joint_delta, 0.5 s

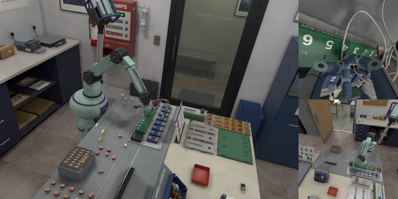R joints 16 37 99 37 53 -129, 498 -23 953, 1 48 -88, 6 87 48, 5, tips 0 -5 142, 13 0 145, -13 2 146. Torso joints 315. Base. Camera 877 -1500 2023, -21 82 -53, 95 29 8

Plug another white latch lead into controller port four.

R501520466494512510513t500514491i470490479m531486476 B500500500
